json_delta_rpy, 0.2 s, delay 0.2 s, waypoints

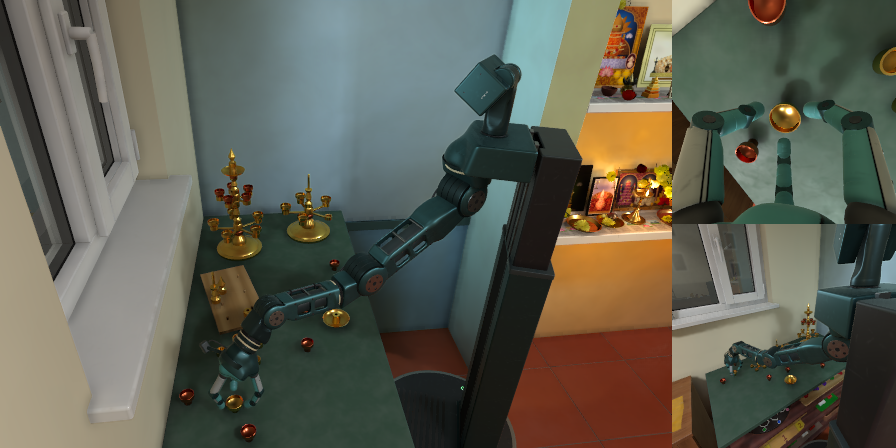R 563 475 47, 14 12 -98, -56 -81 -18, 54, tips 0 -35 153, 30 18 152, -30 17 152. Base. Camera 183 1200 1019, 17 -84 -51, -98 -21 3

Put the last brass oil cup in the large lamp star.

{"arm": {"position": {"x": 0.0, "y": 0.0, "z": -16.0}, "rotation": {"roll": 0.0, "pitch": -0.1, "yaw": 0.0}, "grip": 0.26, "thumb": {"thumb_x": 0.0, "thumb_y": 7.6, "thumb_z": -1.0}, "index": {"index_x": -6.9, "index_y": -4.2, "index_z": -1.0}, "middle": {"middle_x": 6.9, "middle_y": -3.7, "middle_z": -1.0}}}
